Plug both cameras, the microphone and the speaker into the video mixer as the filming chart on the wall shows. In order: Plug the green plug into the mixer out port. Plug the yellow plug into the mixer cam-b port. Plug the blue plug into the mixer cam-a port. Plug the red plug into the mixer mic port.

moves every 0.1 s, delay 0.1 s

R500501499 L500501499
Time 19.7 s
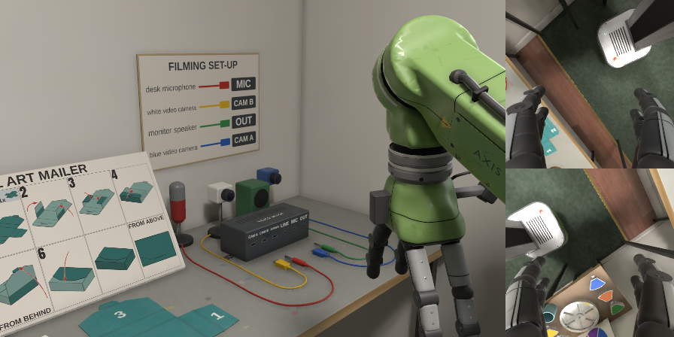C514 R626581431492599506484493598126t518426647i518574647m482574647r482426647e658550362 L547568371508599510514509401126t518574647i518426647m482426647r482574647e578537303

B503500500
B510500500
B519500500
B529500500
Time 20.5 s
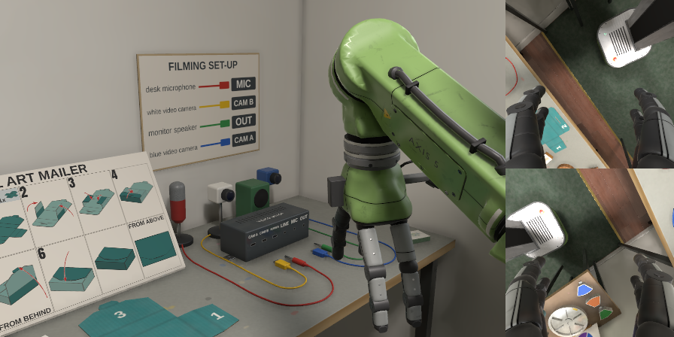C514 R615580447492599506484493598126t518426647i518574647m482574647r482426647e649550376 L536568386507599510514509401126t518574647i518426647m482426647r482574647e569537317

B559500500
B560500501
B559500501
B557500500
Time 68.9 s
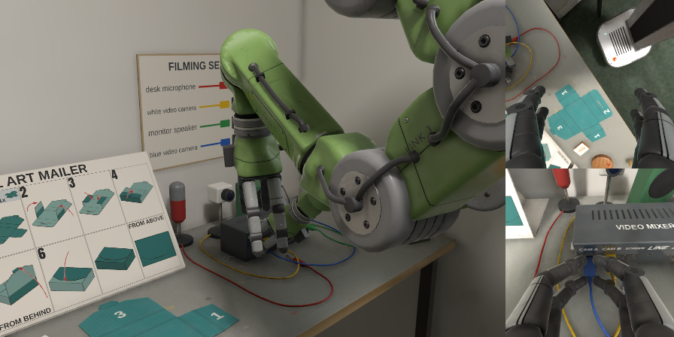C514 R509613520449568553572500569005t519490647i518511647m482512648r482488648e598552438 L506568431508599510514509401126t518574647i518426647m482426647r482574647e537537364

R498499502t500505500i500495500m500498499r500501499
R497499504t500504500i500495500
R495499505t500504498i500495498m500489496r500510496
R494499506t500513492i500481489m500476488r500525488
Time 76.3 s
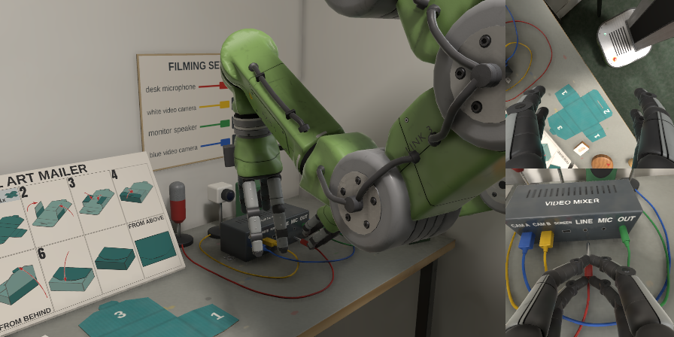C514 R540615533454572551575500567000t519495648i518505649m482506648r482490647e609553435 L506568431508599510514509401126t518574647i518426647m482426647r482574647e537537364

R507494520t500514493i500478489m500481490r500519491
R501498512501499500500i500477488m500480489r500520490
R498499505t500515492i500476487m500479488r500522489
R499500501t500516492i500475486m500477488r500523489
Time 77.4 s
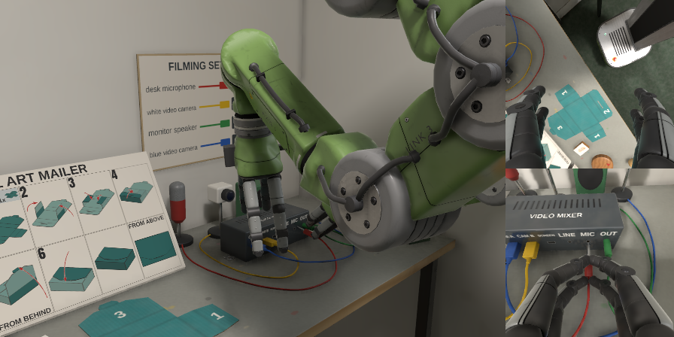C514 R542612541452572551572500569000t519495647i518505648m482506648r482490648e607552442 L506568431508599510514509401126t518574647i518426647m482426647r482574647e537537364

Rt500522487i500466478m500468480r500532481
Rt500523486i500465476m500467478r500533479
Rt500524485i500464475m500466477r500534478
Ri500463474m500465476r500535478
Rt500525484i500462473m500464475r500536476
Rt500526484i500461472m500463474r500537476
Rt500526483i500460470m500462472r500538474
Rt500527482i500459469m500461471r500539473
Rt500528482i500458468m500460470r500540472
Rt500528481i500457467m500460469r500541471
Rt500529481i500456466m500459468r500542470
Rt500530480i500456465m500458467r500543469
Rt500530479i500455463m500457465r500543467
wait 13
R500500500497500497500
R498500502493500493500
R497499504492500492500
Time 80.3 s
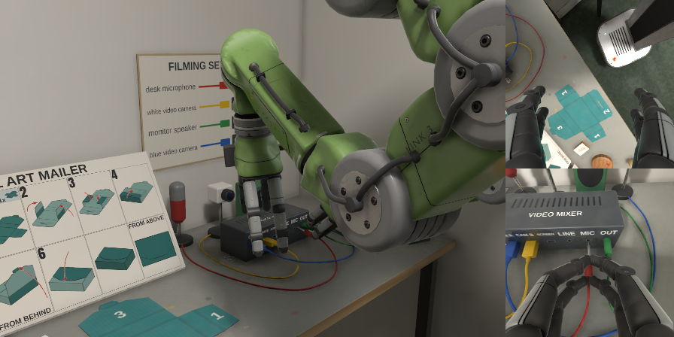C514 R542612541454574549572500569000t519496646i518505648m482506648r482490648e607552442 L506568431508599510514509401126t518574647i518426647m482426647r482574647e537537364

R496500503
R497500503
R497501502
R497500503
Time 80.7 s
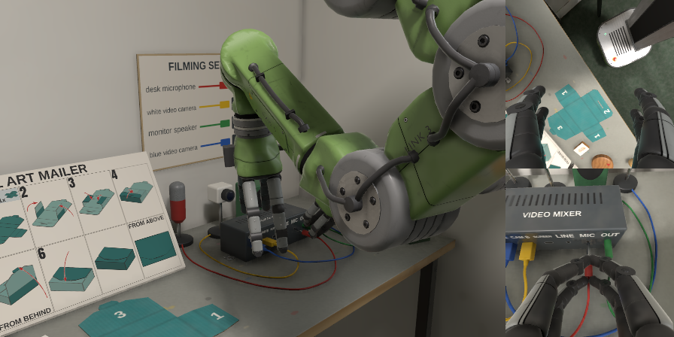C514 R541612542458580544572500569000t519496646i518505648m482506648r482490648e603549448 L506568431508599510514509401126t518574647i518426647m482426647r482574647e537537364

R497500503
R497500503
R496500503
R496500504
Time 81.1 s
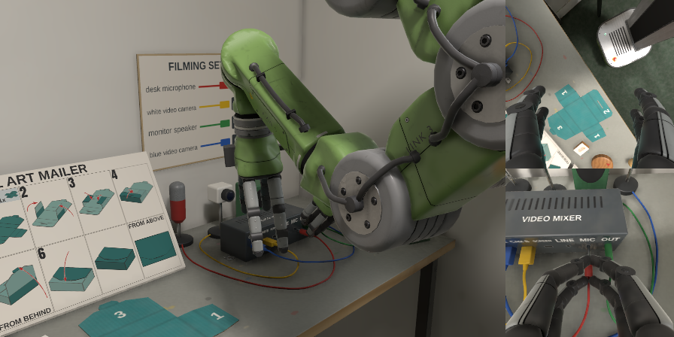C514 R539612544458580544572500569000t519496646i518505648m482506648r482490648e602548450 L506568431508599510514509401126t518574647i518426647m482426647r482574647e537537364

R497501503
R497500504
R495499505
R494499506
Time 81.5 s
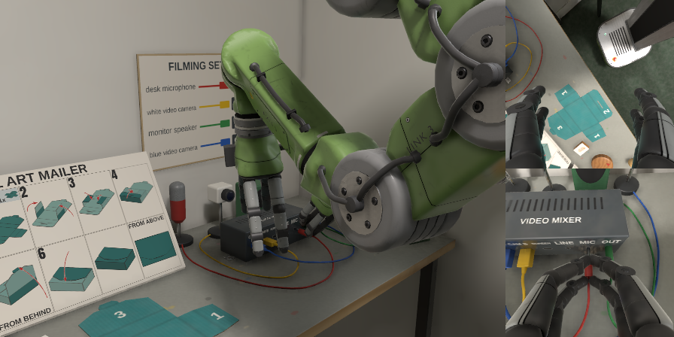C514 R538612545459580544572500569000t519496646i518505648m482506648r482490647e601547452 L506568431508599510514509401126t518574647i518426647m482426647r482574647e537537364

R495500506
R495500505
R494500506
R493500508501500501500
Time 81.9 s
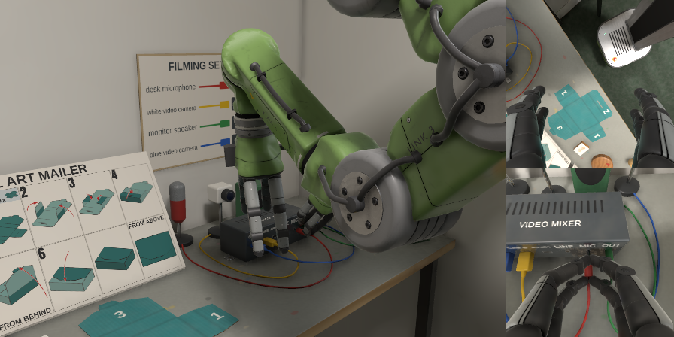C514 R537612546459580543572500569000t519496646i518505648m482506648r482490647e600547454 L507568431507599510514509401126t518574647i518426647m482426647r482574647e537537364

R492500509
R491500509
R490500510m500457466
R489500511r500543468
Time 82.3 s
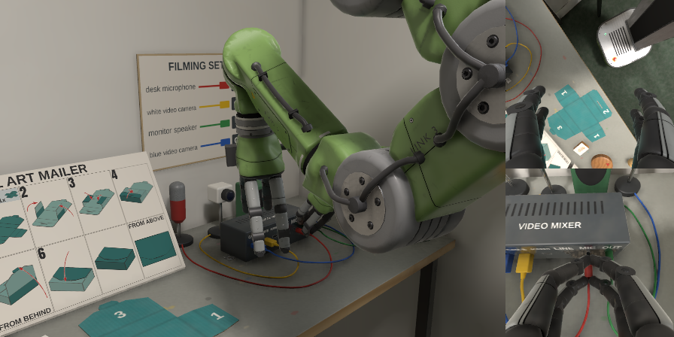C514 R536612547459581543572500569000t519496646i518505648m482505647r482490647e599546455 L507568430507599510514509401126t518574647i518426647m482426647r482574647e537537364

R490500510
R492500508
hold
R494500506
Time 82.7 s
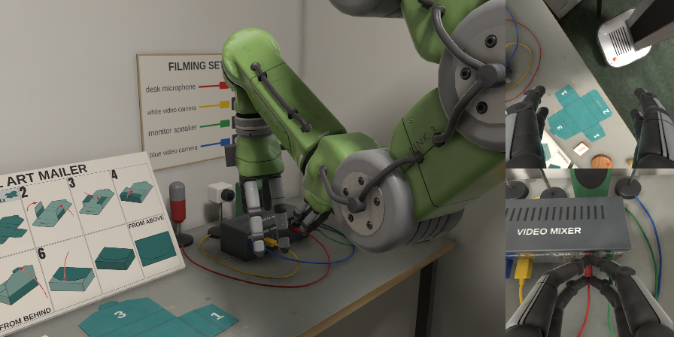C514 R535613548459581543572500569000t519496646i518505648m482506647r482490647e597545457 L507568430507599510514509401126t518574647i518426647m482426647r482574647e537537364

R495500505
R497500503
R498500501
R500500500
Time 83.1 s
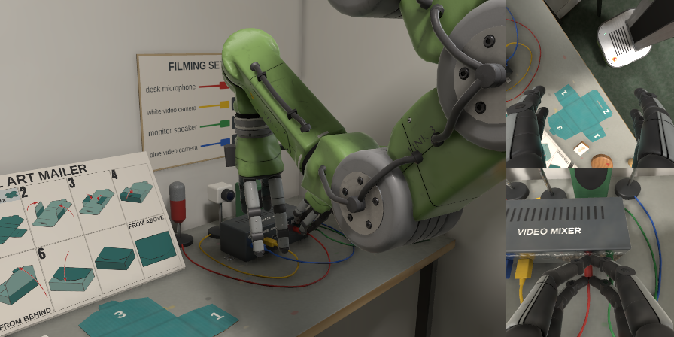C514 R535612548459580543572500569000t519496646i518505648m482506648r482490647e598546456 L506568431508599510514509401126t518574647i518426647m482426647r482574647e537537364

R501500498
R501500497
hold
hold
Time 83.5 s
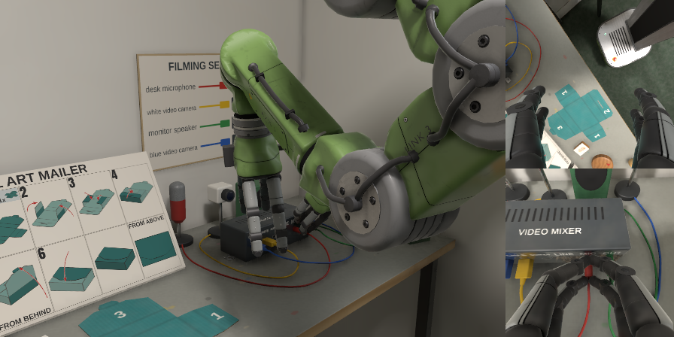C514 R535612548458580544572500569000t519496646i518505648m482506648r482490647e599546455 L506568431508599510514509401126t518574647i518426647m482426647r482574647e537537364

hold
hold
R502501498
hold
hold
hold
hold
R501500499500500500500
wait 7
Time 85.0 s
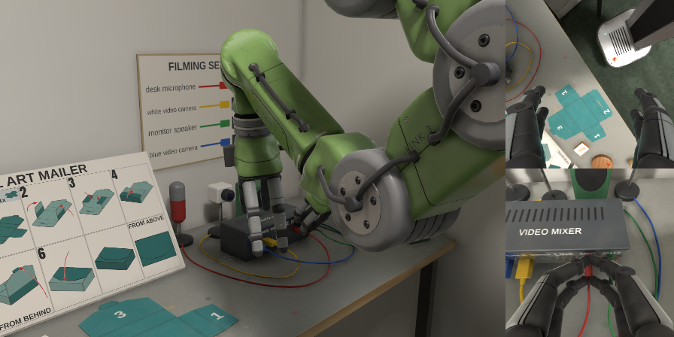C514 R535612548458579544572500569000t519496646i518505648m482506648r482490647e599546454 L506568431508599510514509401126t518574647i518426647m482426647r482574647e537537363

Rt500529480i500456465m500458467r500542469
Rt500516489i500471479m500473480r500529481
Rt500491498i500502495m500502495r500501495
Rt500481500i500523498m500522499r500482499
Rt500478501i500526500m500526500r500478500
Rt500482502i500522502r500479502
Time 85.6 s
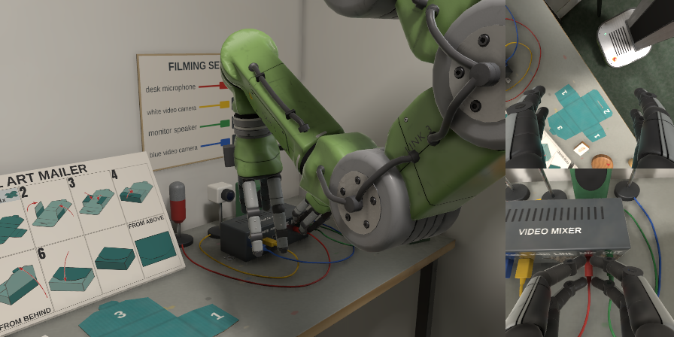C514 R535612548458580544572500569015t519483646i518514645m482515645r482483645e599546454 L506568431508599510514509401126t518574647i518426647m482426647r482574647e537537363

Rm500510501r500491501
Rr500498500
hold
Rm500504501r500501500
R501499499
R502494498
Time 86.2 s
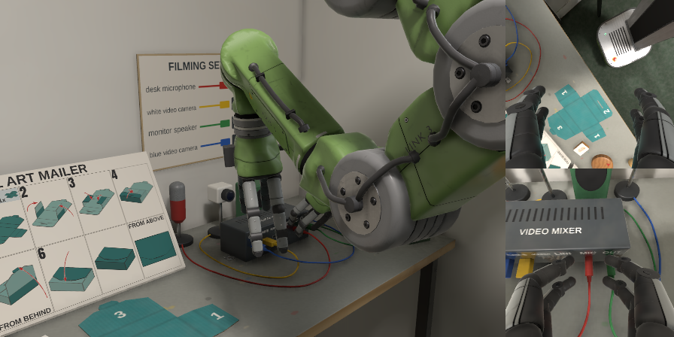C514 R535612547458580544572500569044t519470647i518530647m482528646r482469647e599546454 L506568431508599510514509401126t518574647i518426647m482426647r482574647e537537364

R504488497m500505500
R508481496m500502500
R512474495m500499500
R519470493m500498500
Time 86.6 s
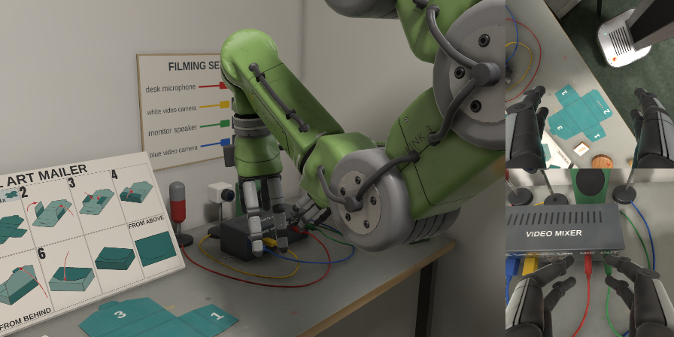C514 R538606546458579544572500569044t519470647i518530647m482532647r482470647e602546451 L506568431508599510514509401126t518574647i518426647m482426647r482574647e537537364

R527469491
R532470491
R534474491
R531480493500500500500
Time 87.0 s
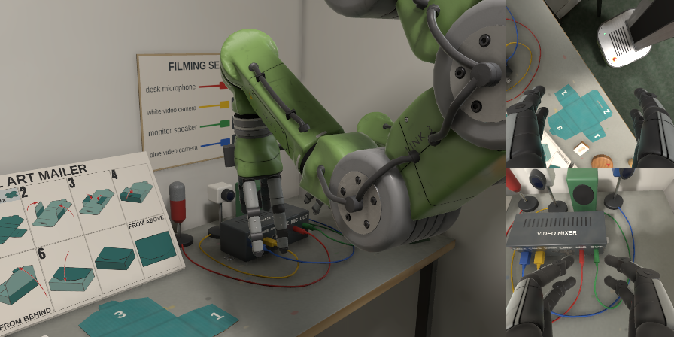C514 R549593543458579544572500569044t519470647i518530647m482530647r482470647e608545444 L506568431508599510514509401126t518574647i518426647m482426647r482574647e537537364

R526485494
R518489496
R512494497500499500500
R506497498
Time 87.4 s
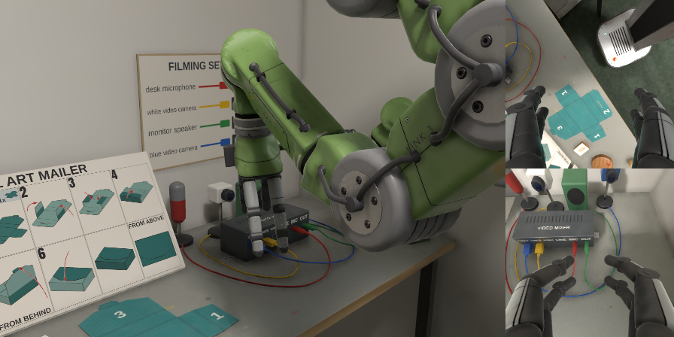C514 R558586541458579545572500569044t519470647i518530647m482530647r482470647e611544440 L506568431508599510514509401126t518574647i518426647m482426647r482574647e537537364

R502500498500500500500
hold
hold
hold
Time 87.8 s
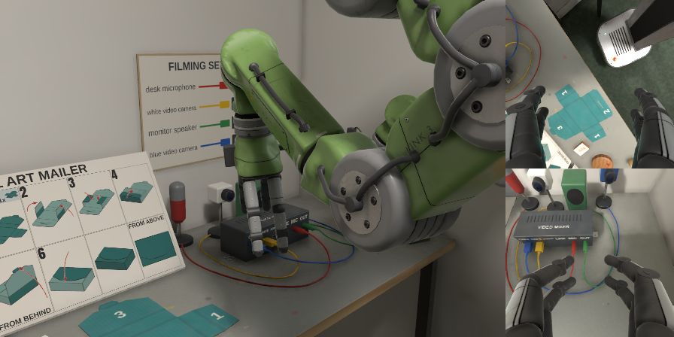C514 R559586541458579544572500569044t519470647i518530647m482530647r482470647e611544440 L506568431508599510514509401126t518574647i518426647m482426647r482574647e537537364

hold
hold
hold
hold
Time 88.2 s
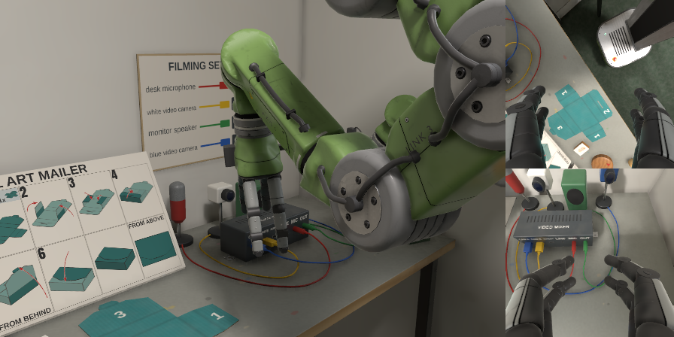C514 R559586541458579544572500569044t519470647i518530647m482530647r482470647e611544440 L506568431508599510514509401126t518574647i518426647m482426647r482574647e537537364

hold
hold
hold
hold
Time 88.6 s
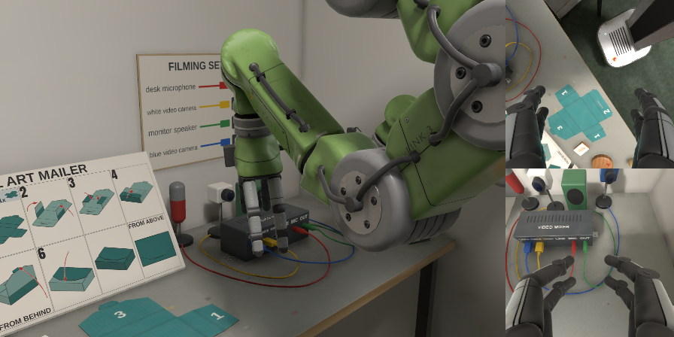C514 R559586541458579544572500569044t519470647i518530647m482530647r482470647e611544440 L506568431508599510514509401126t518574647i518426647m482426647r482574647e537537364

done
